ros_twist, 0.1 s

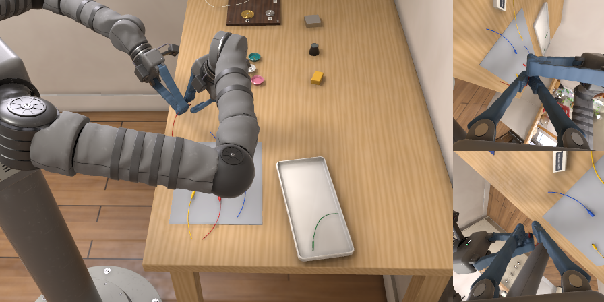R 476 -122 940, -12 50 -86, 0 -87 -50, 16. L 442 -116 939, 0 -87 -50, 2 -50 87, 2. Camera -94 -1005 1872, 41 54 -73, 76 -64 -5

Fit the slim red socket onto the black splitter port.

right_twist: {linear: {x: 0.020, y: 0.000, z: 0.000}, angular: {x: 0.00, y: 0.00, z: 0.00}}
right_gripper: {position: 0.016}
left_twist: {linear: {x: 0.000, y: 0.000, z: 0.000}, angular: {x: 0.00, y: 0.00, z: 0.00}}
left_gripper: {position: 0.000}
